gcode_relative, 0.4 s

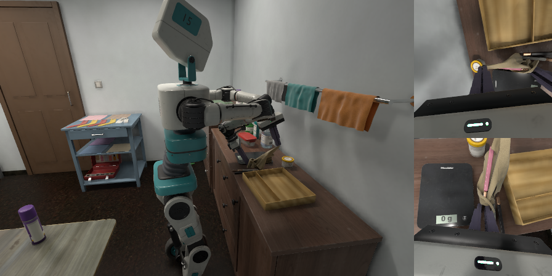R 412 23 44, 49 -21 -85, -40 -92 0, 10. L 554 -51 176, 40 -4 -92, -91 12 -40, 2. Base. Camera -86 -929 588, 24 91 -35, 97 -26 -2

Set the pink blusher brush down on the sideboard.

T1 G91 G1 X-11.4 Y2.6 Z0.7 A-0.1 B0.2 C-0.2 S0.0
T2 G91 G1 X0.4 Y0.0 Z5.1 A0.0 B0.0 C0.0 S0.8
